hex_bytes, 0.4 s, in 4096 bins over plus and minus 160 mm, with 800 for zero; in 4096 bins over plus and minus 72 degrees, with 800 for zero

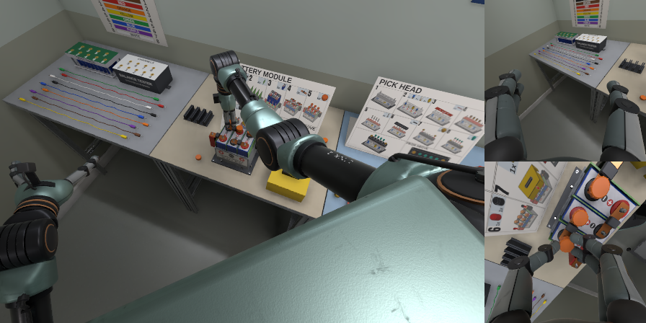R -50 626 558, 0 100 0, 20 0 -98, 14, tips 0 -16 145, 12 15 146, -12 16 146. L -445 452 261, -40 37 84, 91 25 32, 126, tips 0 75 145, 12 -74 147, -12 -74 147. Base. Camera 800, 0 86 51, 100 0 0

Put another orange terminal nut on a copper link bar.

7F07DF83D800800800FF4800800800800800800800800800800800804800800800000800800800800800800800800800800800800
